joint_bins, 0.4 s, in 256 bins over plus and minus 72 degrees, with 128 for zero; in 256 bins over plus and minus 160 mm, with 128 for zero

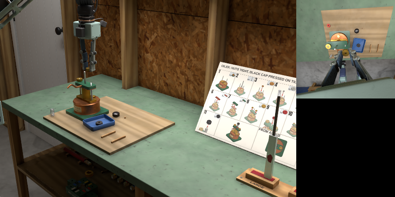R joints 35 48 63 93 -44 68 -155, 548 58 244, -1 1 -100, 22 -98 -1, 25. Torso joints 428. Base. Camera -305 -1131 650, 66 66 -36, 70 -71 0

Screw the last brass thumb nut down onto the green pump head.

127 130 129 125 126 130 124 0 128 128 128 128
